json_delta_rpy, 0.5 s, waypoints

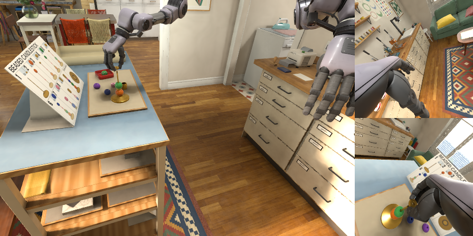R 458 -332 180, -1 0 -100, 98 -18 0, 18, tips 15 30 124, 22 63 125, 5 63 125, -12 42 56, -28 39 51. L 593 424 332, 0 0 -100, -100 0 0, 96, tips 15 12 123, 26 -105 124, 5 -106 125, -16 -106 122, -40 -102 103. Base. Camera 1092 346 542, -72 -38 -58, -51 86 6

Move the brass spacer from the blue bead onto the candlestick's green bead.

{"right": {"position": {"x": -0.6, "y": 2.2, "z": -8.9}, "rotation": {"roll": 0.1, "pitch": 0.0, "yaw": 0.0}, "grip": 0.03, "thumb": {"thumb_x": 0.7, "thumb_y": 11.9, "thumb_z": -3.7}, "index": {"index_x": -0.9, "index_y": -6.0, "index_z": -1.8}, "middle": {"middle_x": 0.0, "middle_y": -5.7, "middle_z": -2.1}, "ring": {"ring_x": 0.1, "ring_y": 0.0, "ring_z": -0.1}, "little": {"little_x": 0.2, "little_y": 0.1, "little_z": -0.1}}, "left": {"position": {"x": 0.1, "y": 0.1, "z": 0.1}}, "base": {"forward": 0.1, "left": 0.1, "turn_left": 0.0}}
